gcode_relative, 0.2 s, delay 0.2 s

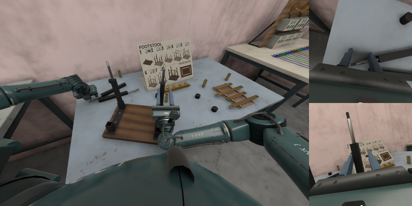R 476 33 174, 93 17 34, 18 -98 -1, 43. L 534 506 20, 45 29 -85, 54 -84 0, 46. Base. Head 10 46. Camera 108 14 484, 69 12 -72, 17 -98 0

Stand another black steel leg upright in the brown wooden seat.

T1 G91 G1 X1.9 Y5.2 Z7.0 A-0.1 B0.3 C-3.1 S42.4
